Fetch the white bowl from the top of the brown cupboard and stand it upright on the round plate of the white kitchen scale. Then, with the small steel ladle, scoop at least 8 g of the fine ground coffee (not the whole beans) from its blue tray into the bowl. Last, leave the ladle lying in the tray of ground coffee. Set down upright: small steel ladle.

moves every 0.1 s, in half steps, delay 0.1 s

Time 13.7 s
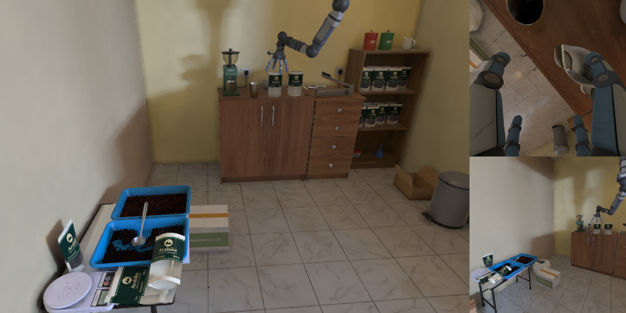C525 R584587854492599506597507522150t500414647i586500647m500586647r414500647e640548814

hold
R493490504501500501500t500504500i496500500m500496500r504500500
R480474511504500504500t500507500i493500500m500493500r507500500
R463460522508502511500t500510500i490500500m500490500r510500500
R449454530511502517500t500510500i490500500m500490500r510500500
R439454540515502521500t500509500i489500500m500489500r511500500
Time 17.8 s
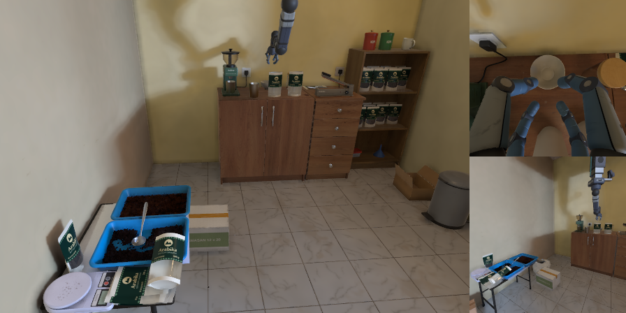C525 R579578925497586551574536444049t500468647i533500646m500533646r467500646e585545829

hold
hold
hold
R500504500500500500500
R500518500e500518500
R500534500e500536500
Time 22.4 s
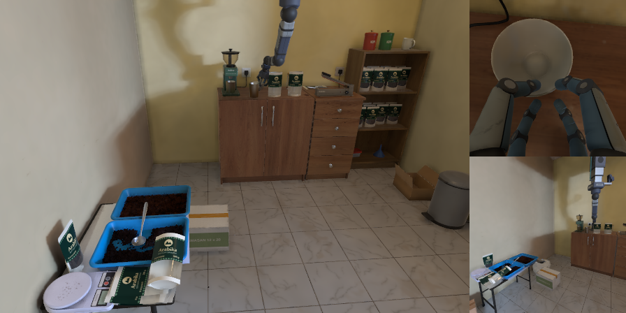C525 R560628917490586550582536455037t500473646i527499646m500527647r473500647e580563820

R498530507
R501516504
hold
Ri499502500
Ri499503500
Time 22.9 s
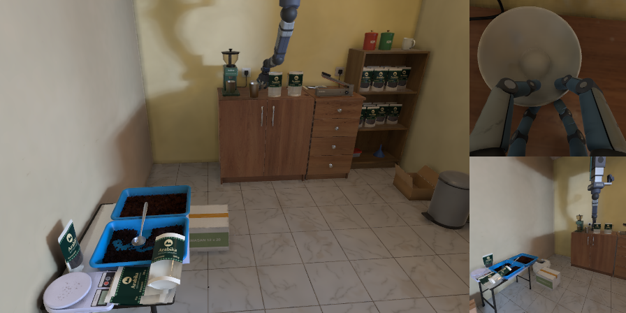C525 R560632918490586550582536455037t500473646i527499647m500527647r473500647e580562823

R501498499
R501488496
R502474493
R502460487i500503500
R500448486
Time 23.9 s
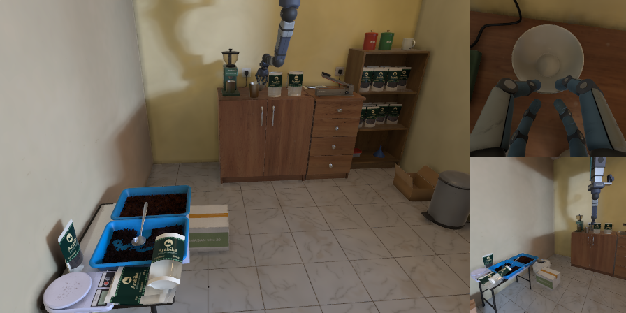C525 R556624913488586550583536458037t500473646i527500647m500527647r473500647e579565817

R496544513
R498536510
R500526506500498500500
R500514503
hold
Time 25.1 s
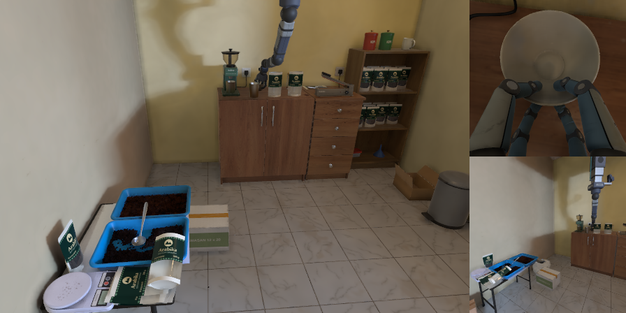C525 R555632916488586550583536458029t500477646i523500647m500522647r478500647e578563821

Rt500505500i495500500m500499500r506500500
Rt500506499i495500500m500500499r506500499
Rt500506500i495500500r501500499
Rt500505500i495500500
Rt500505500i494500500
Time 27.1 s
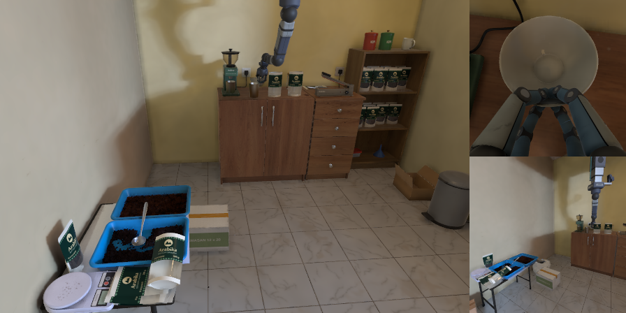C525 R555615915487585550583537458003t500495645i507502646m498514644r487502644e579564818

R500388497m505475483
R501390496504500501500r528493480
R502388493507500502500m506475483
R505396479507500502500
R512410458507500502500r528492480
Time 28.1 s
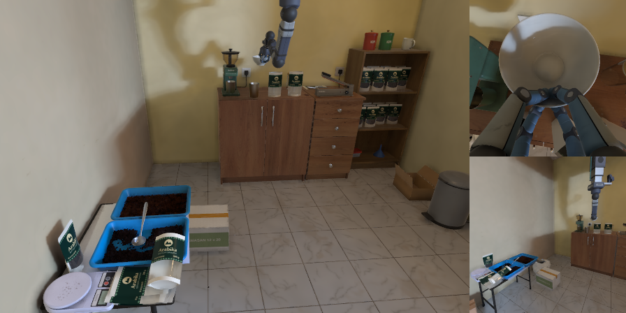C525 R559575900486580558582542462002t500495645i507502646m498513643r487502644e580567813

hold
Rm508476484r528490480
R500498500 B498497500
Rt500522484 B494488500
Rm508477485r527490480 B487476500
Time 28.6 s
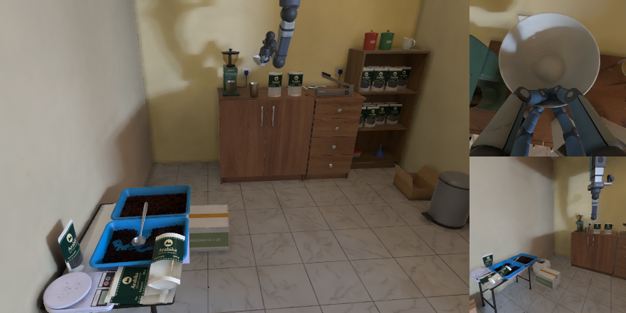C525 R559575899486580558582543462002t500495645i507502646m498513643r487502644e581567811

Rr527489480 B481464500
B476455500
Rm509477485 B473449500
Rt499522483 B471447500
R500498500503500500500t499522483m509478485r527488480 B472449501
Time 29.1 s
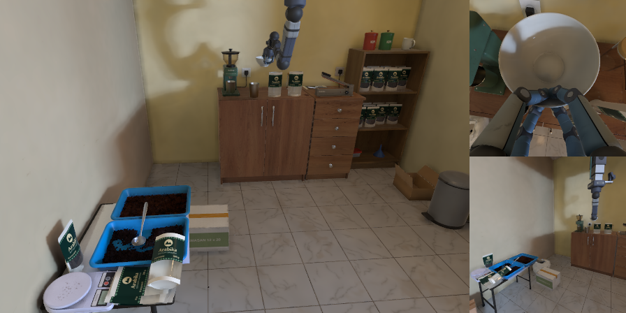C525 R566575874486580558582542462002t500495645i507502646m498513643r487502644e588567784

Rt499522483 B476455501
Rt499523483m510478485 B480463500
Rt499523483 B486474500
Rt499523483r527487480 B493486500
Rt499523483 B497497501
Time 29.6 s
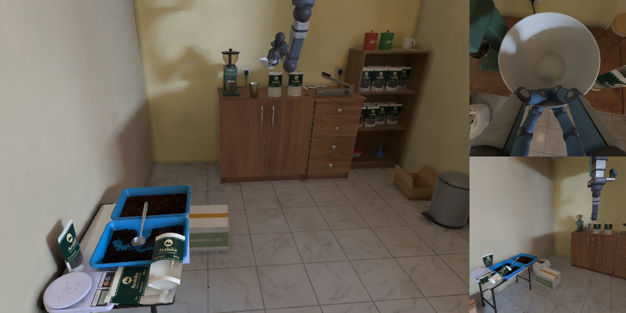C525 R572575851486580558582542462002t500495645i507502646m498513643r487502644e594567764

Rt499523483m510479486 B496502503
Rt499523483m511479486 B492504507
Rt499523482r526486480 B486504512
Rt499523482 B481504516
Rt499523482 B476505519
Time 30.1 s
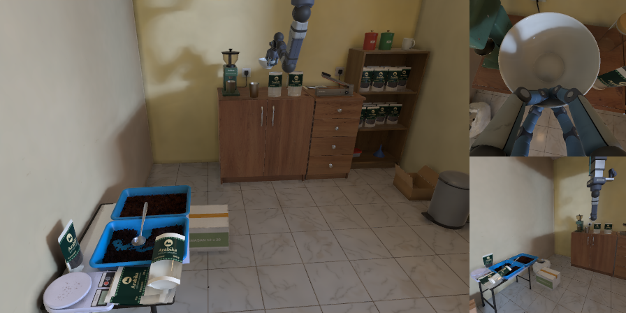C525 R565575849484580558583543465002t500495645i507502646m498513643r487501644e587567761

Rt499523482 B472507523
Rt499523482m512480486r526485480 B467508527
Rt499523482 B463509531
Rt499523482r526485481 B459510534
Rt499523482 B455511537
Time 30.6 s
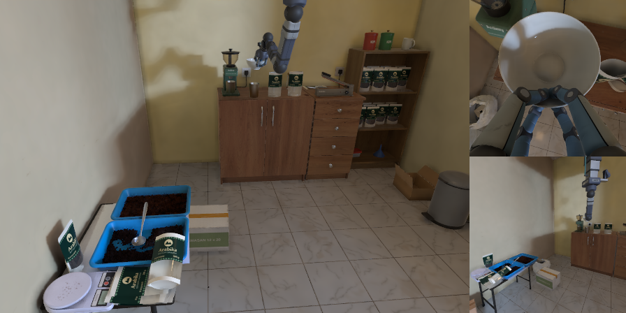C525 R538575835478580556586542473002t500495645i507502646m498513643r487501644e568567750

Rt499523482 B452511540
Rt499523482m513480487 B448512543
Rt499523482 B445513545
Rt499523482 B442513548
Rt499524482 B439513550
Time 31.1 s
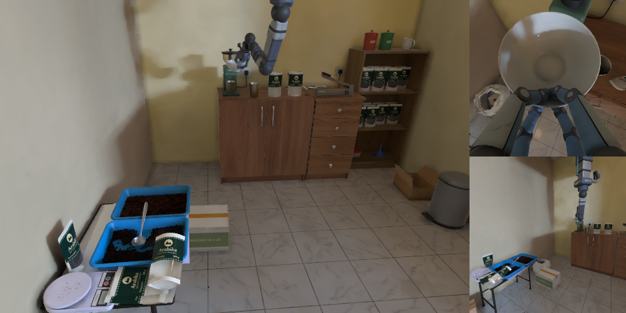C525 R498575808470580552590542487002t500495645i507502646m498513643r488501644e541567728

Rt499524482 B437514553
Rt499524482m514480486r525485481 B434515554
Rt499524482 B432515556
Rt499524482 B431515557
Rt498524482 B430515558
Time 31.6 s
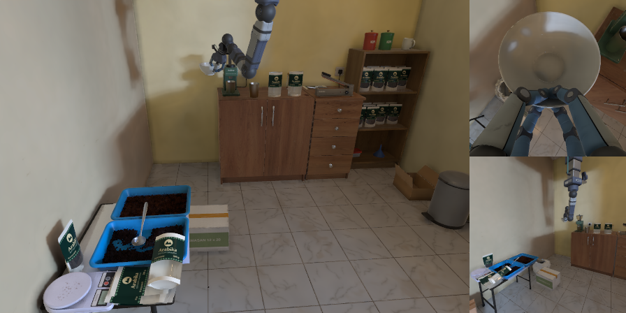C525 R455575764459580545590542506002t500495645i507502646m498513643r487501644e514567694

Rt498524482 B429516559
Rt498524482 B428516560
Rt498524482m515480486r525485482 B427516560
Rt498524482 B427515560
Rt498524482 B428515559
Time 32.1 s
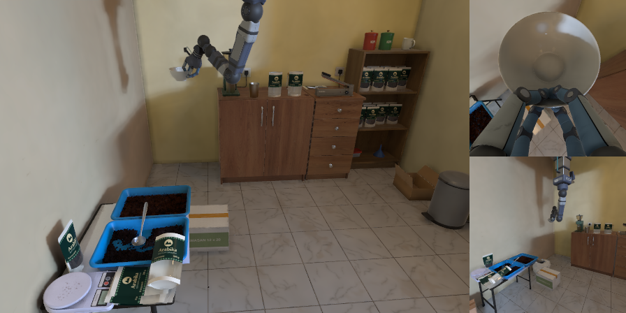C525 R419575708450580534587542526002t500495645i507502646m498513643r488501644e492567652

Rt498524482 B429516559
Rt498520486 B430516558
Rt498520486 B431515557
Rt499523483i467501473m516479486r525484481 B433514556
Rt499523483 B435514554
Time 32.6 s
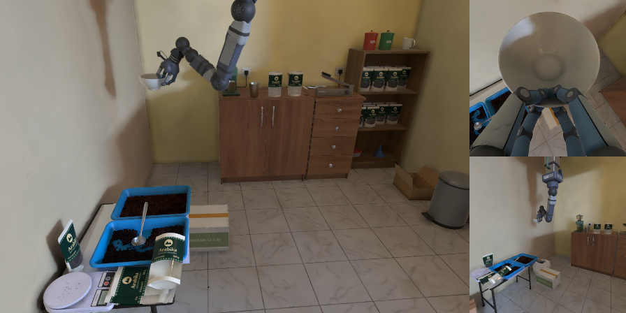C525 R397575645444580522579542545002t500494645i507501646m498513643r488501644e480567608

Rt499523483m516480486 B437515552
Rt499520486i467500472r525485482 B439514550
Rt499520486 B442513548
Rt499523483 B445513546
Rt499523483i466500471 B448512543
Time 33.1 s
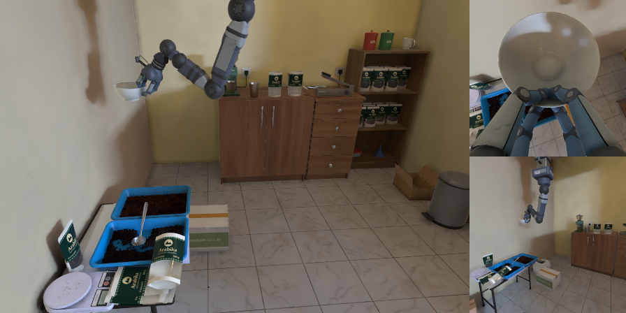C525 R390575589441580511569542559002t500494645i507502646m499513644r488501644e478567569

Rt499523483 B452511540
Rt499523483 B456510537
Rt499523483 B460510534
Rt499523483i466499470m516481487 B463509530
Rt499523483r524485482 B468508526
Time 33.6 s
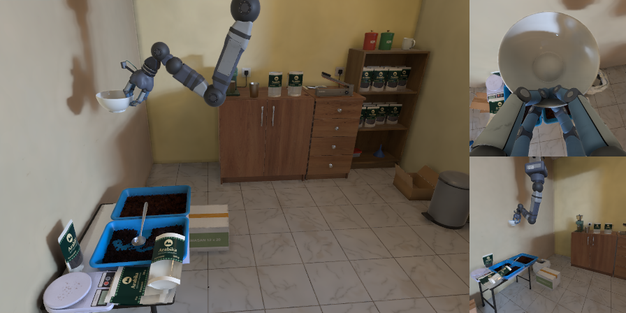C525 R392575546440580503559542569002t500494645i507502646m499513644r488501644e482567540

Rt499523483i465499470 B472507523
Rt499523483 B477506519
Rt499523483i465499469 B482505515
Rt499523483r524485483 B486504512
Rt499523483 B491503508
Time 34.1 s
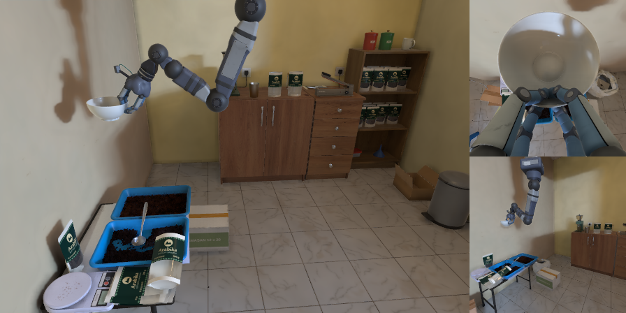C525 R395575524440580498554542573002t500494645i507502645m499513644r487501644e485567526

Rt499523483
Rt499523483i464498468
Rt499523483m516482488
Rt499523483
Rt499523483i464498467
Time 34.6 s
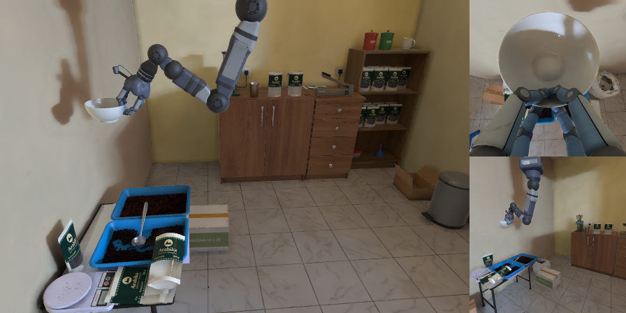C525 R395575521440580497553542573002t500495645i507502646m499513644r487501644e485567525

Rt498524482i468499474m515481487
Rt498524482
Rt498524482
Rt499522483i467501472m516480486r525485482
Rt499522483
Rt499522483i466500471
R500500500t499519486
R500506500t499522484e500506500
R500512500t499523484m516481487e500514500
R500518500t499523484r524485483e497522500
R500524500t499523484i466500470e499528499
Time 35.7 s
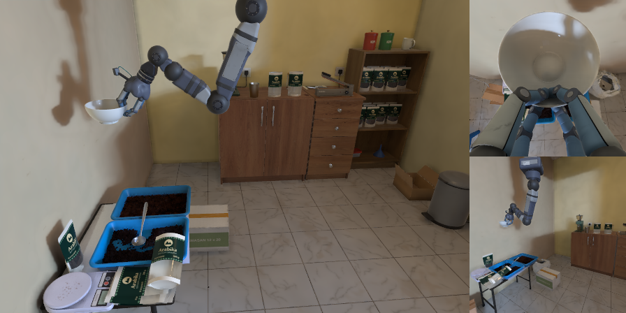C525 R395577521440580497553542573002t500494645i507501646m499513644r488501644e485570525

R500530500t499522484e500532500
R500536500t499522483i465499469e500536500
R500542500t499522483e503542500
R500548500t499522484e506544500
R500550500t499522484e506544500
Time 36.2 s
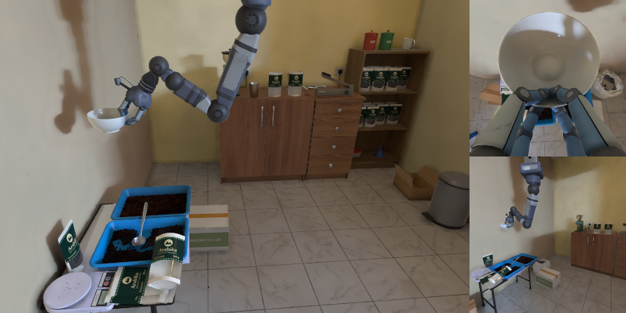C525 R395588521440580497553542573002t500494645i507501645m499513644r487501644e486580525

R500546500t499522484m516482488e503544500
R500542500t499522484i465499468e500544500
R500542500t499522484e500544500
R500542500t499522484i464498468e500544500
R500540500t499522484e500542500
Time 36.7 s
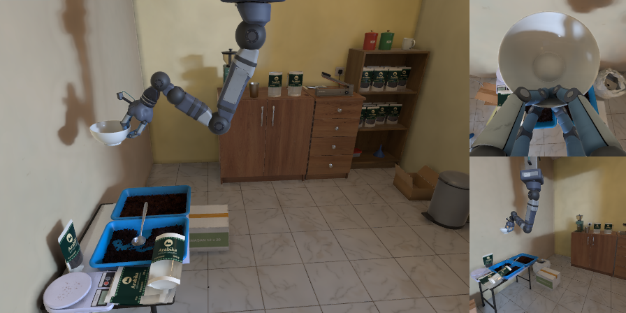C525 R395601521440580497553542573002t500494645i507501645m498513644r487501644e486593525

R500540500t499522484i464498467e500542500
R500540500t499522484e500542500
R500538500t499522484e500542500
R500540500t499522484i464498466e500542500
R500542500t499522484m516483489e503544500
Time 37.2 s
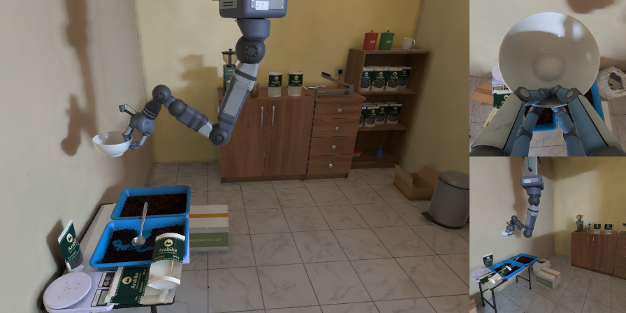C525 R395612521440580497553542573002t500494645i507501645m499513644r487501644e486604525

R501542501t499522484r523486484e500542500
R500542500t499522484i463497466e500542500
R500540500t499522484e500542500
R500540500t499523483i468499475m514481487r524486483e500542500
R500538500t499523483e500542500
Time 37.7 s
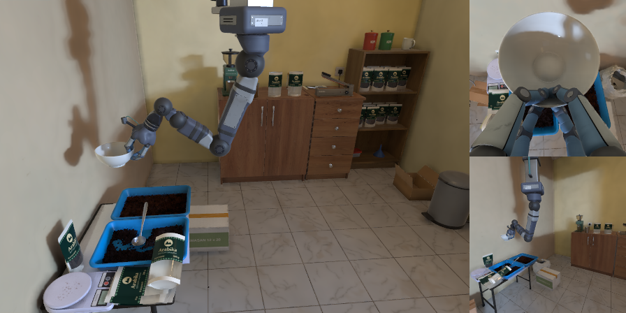C525 R395624521440580497553542573002t500494645i507501645m499513644r487501644e486616525

R500542500t499523483e500542500
R500540500t499523483i468499474e500542500
R500542500t499523483e500542500
R500540500t499523483e500542500
R500540500t499523483e500542500
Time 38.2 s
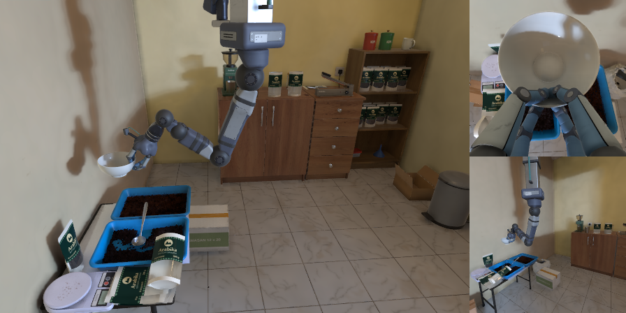C525 R395636521440580497553542573002t500494645i507502646m499513644r487501644e486628525

R500540500t499522484i466501470m515480486r524485482e500542500
R500542500t499522484i466501471e500542500
R500542500t499522484e500542500
R500540500t499522484e500542500
R500538500t499522484i466500470e500542500
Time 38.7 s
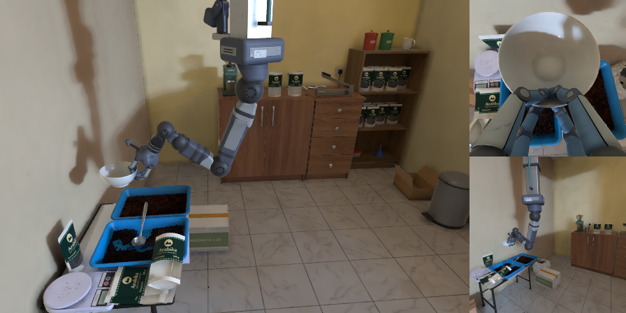C525 R395648521440580497553542573002t500494645i507502646m499513644r487501644e486640525

R500540500t499522485m515481487e500542500
R500542500t499522485i465500470e500542500
R500542500t499522484e500542500
R500542500t499522484i465500469e500542500
R500540500t499522484r524485483e500542500
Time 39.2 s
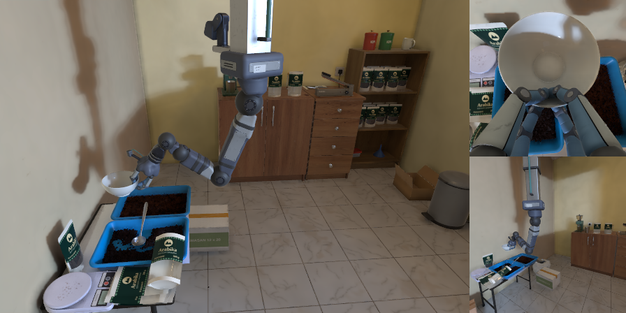C525 R395660521440580497553542573002t500494645i507502645m499513644r487501644e486652525

R500540500t499522485e500542500
R500538500t499522485i465499469e500542500
R500536500t499522484i465499468e497540500
R500530500t499522484m515482488e494540500
R500526500t499522484i464499468e494534500
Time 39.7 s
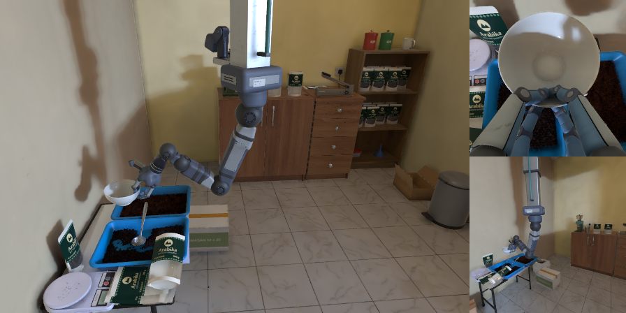C525 R395671521440580497553542573002t500494645i507501645m499513644r487501644e485663525

R500518500t499522484e497524500
R500512500t499522484i464499467e500512500
Rt499522484r524486483
Rt499522484i464498467
Rt499522484
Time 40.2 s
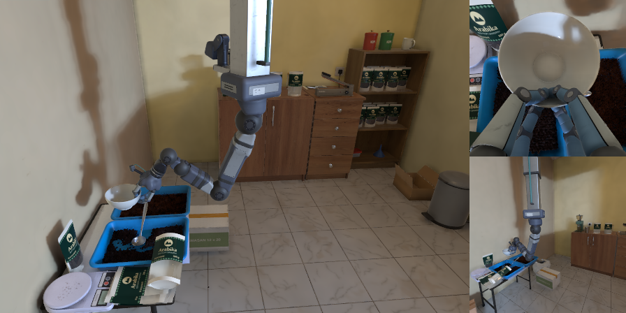C525 R395674521440580497553542573002t500494645i507501645m499513644r487501644e485667525

Rt499522484i464498466
Rt499522484
Rt499522485m515483489
R499506501t499522485i463498466e500506500
R500520500t499522485e500520500
R500534500t499522484i463497465e500536500
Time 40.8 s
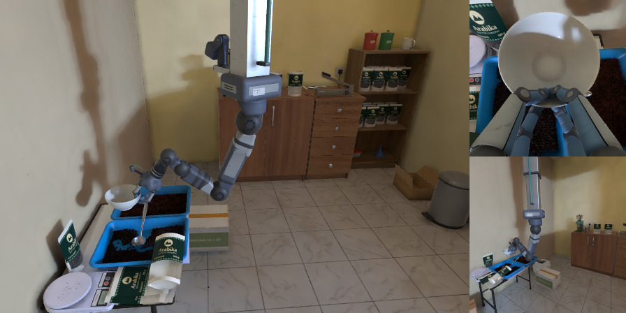C525 R395677521440580497553542573002t500494645i507501645m499513644r487501644e485669525

R500538500t499523483i468499475m514481487e500542500
R500534500t499523483e500536500
R500520500t499523483i468499474e500524500
Rt499523483
Rt499523483
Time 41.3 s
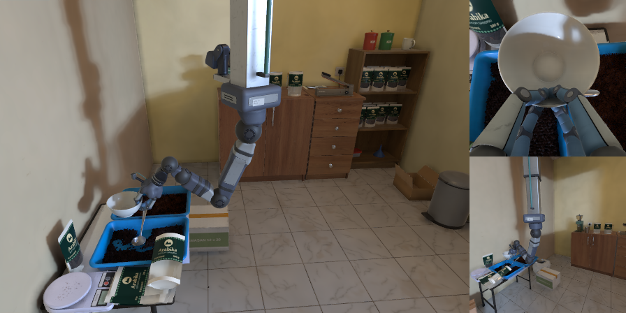C525 R395684521440580497553542573002t500494645i507501646m499513644r487501644e485676525

Rt499523483
Rt499523483
R500500500t499523483
R499500490500498500500t499523483
R499500467500494500500t499523483
R498498441500488500500t499523483
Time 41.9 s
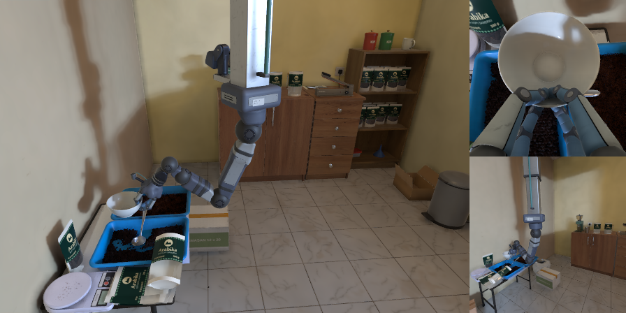C525 R395684520440580497553542574002t500494645i507502646m499513644r487501644e485676525

R500500417500482500500t499523483
R498500404500478500500t499523483
R500500400500478500500t499523483
R500498400500480500500t499521485i466501470m515480487r524485482
R500498400500478500500t499521485
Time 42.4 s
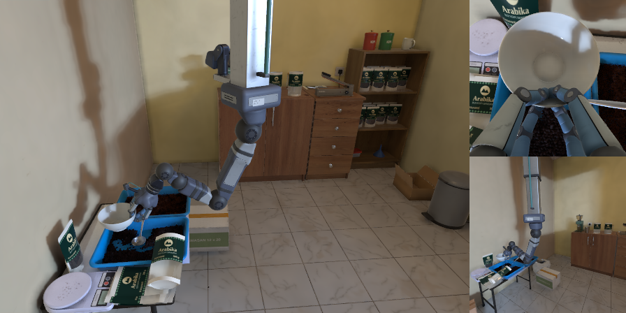C525 R395685495443581487540541582002t500494645i507501646m499513644r487501644e481674517

R500500400500478497500t499521485
R498500398500478497500t499521485m515481487
R497498400500478500500t499521485i465501470
R498498401500480500500t499521485
R494502402499480499500t499521485i465500469
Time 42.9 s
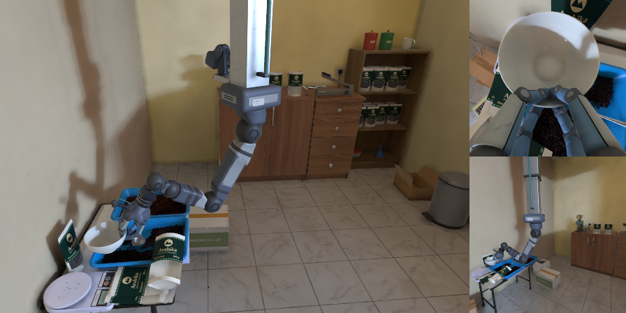C525 R395685468449583477523539589002t500494645i507502646m499513644r487501644e476670507

R484506406499482499500t499521485
R467512418500486500500t499521485
R448522436499492501500t499521485r524486483
R435528457499496501500t499521485i465500468
R428532475499502501500t499521485
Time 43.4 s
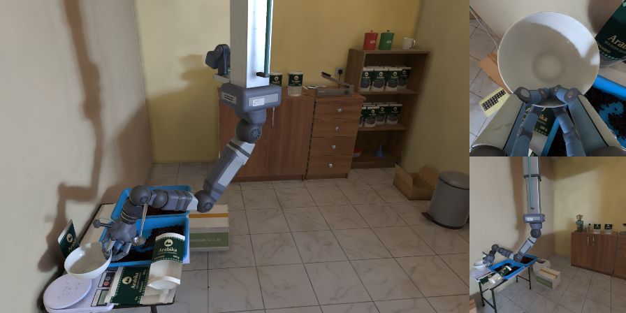C525 R387689446454584471512538591002t500494645i507501646m499513644r487501644e467660497

R427534488499506501500i464499468
R428536495500506503500m515482488
R441534502500506503500i464499467
R465532504
R484528504
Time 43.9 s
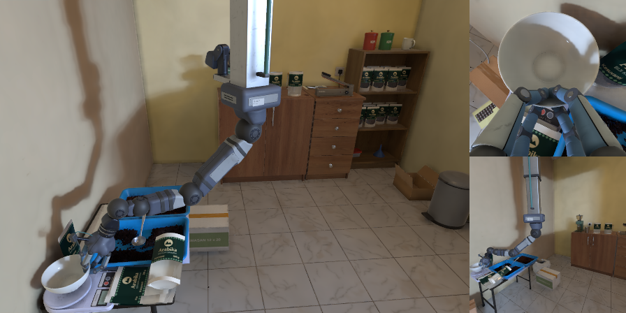C525 R370699442453584473516538591002t500494645i507501645m499513644r487501644e457649493

R493522504
R496514504
Ri464498466
hold
Ri463498466
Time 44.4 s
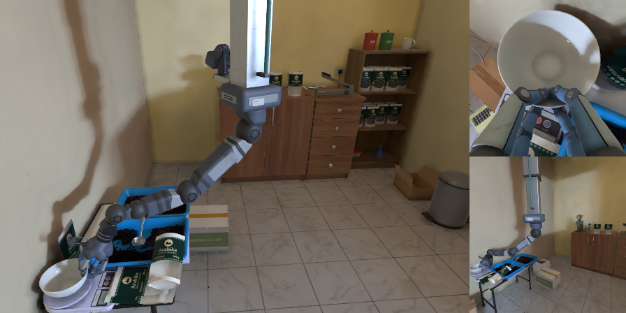C525 R368703443452584473516539591002t500494645i507501645m499513644r488501644e456648493

Rm514483489
R500502500500502500500t500512492i477499483m508490494r514492492
Rt500501500i497500499m501499500r501499500
R499502499t500499500i501500500m500501500r499500500
hold
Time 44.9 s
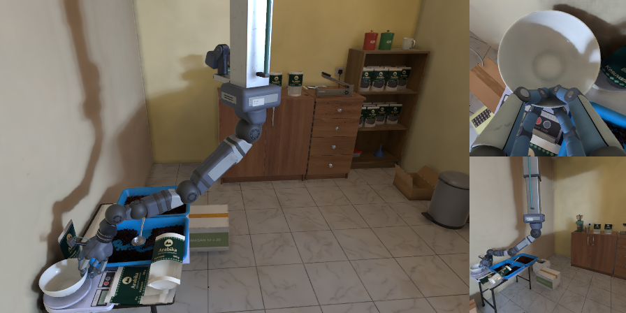C525 R368703443452583473517539591004t500493646i508501646m498513644r487501645e456648493

R499504499t500500499i500500499m501501500r499500500
Rt500500499i500500499m501501500
Rt500497499i503500499m501505500r495500500
R500500500t500488500i512500500m502512502r489499501
R501492501t500482499i517500499m502517502r484499501
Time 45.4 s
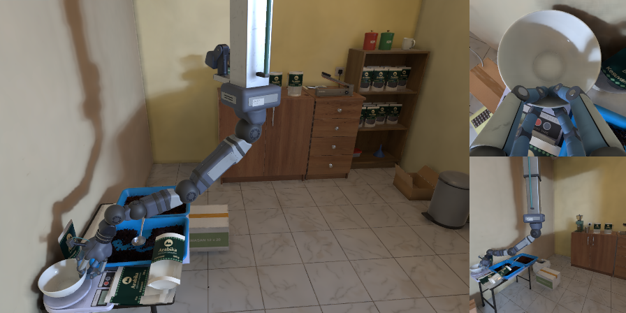C525 R368704442452584473517539591010t500489646i511501646m498516644r484501645e456647492

R506476503t500481500i518499500m501516502r485499502
R511460506t500490501i511499501m500510501
R518446510t500497501i505499501m500504501r496500501
R528438514499500501500t500501501m500500501r500500501
R541440522496500507500m500498500r502500500
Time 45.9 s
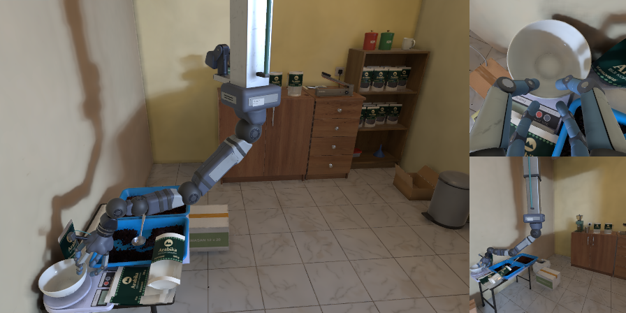C525 R371694444452583473516539591045t500471646i529500646m500533646r468500646e459652494

R556450532493500513500i499500500m500497500r503500500
R573464541490498518500m500497500r503500500
R581470546487498524500m500497500
R581472549486500525500
R573474543487500521500
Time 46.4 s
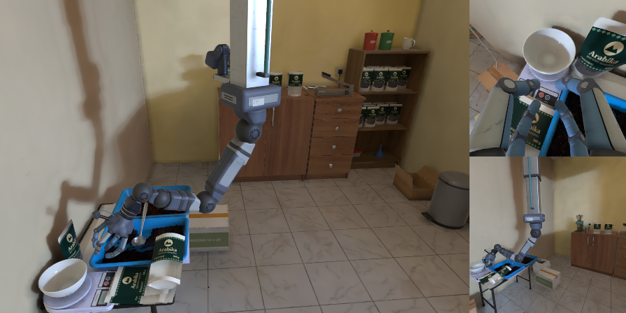C525 R388681454439571465508549587041t500472647i528500646m500529647r471500647e480671506

R558480533491500517500
R538486522493500513500
R517494512
hold
hold
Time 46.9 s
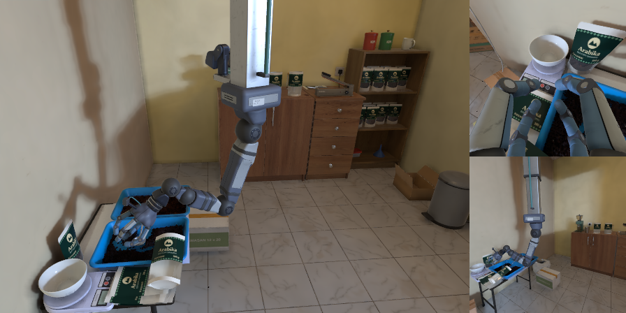C525 R400677460432561461502556583040t500472647i528500646m500528647r472500647e490677512

hold
hold
R500500500
B503499501
B508496504
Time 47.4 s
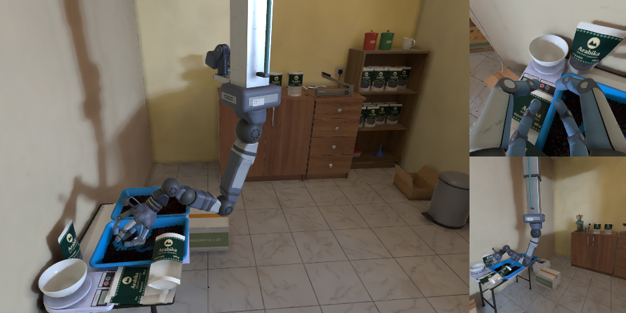C525 R399677460432562461502556583040t500472647i528500646m500528647r472500647e490677512

B513492507
B519488510
B525485513
B531483516
B536481518
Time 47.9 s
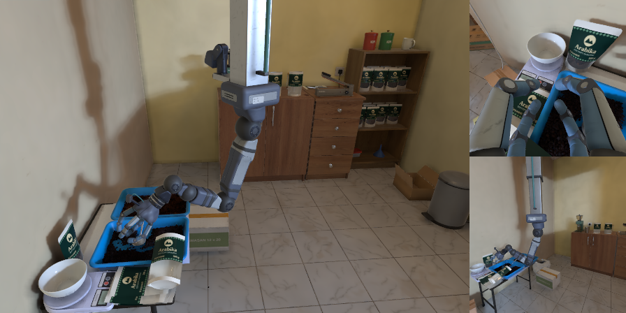C525 R401677468433562458500556583040t500472647i528500646m500528647r472500647e490677524

B540478521
B545475523
B549473525
B552471527
B555470528
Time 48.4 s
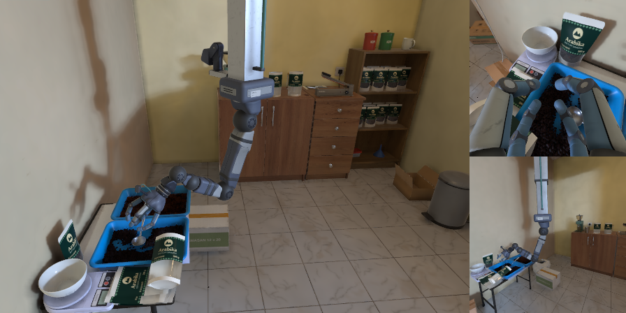C525 R404677486437562453492556583040t500472647i528500646m500528647r472500647e488677551

B558468530
B560467531
B562466532
B563466532
B563466532
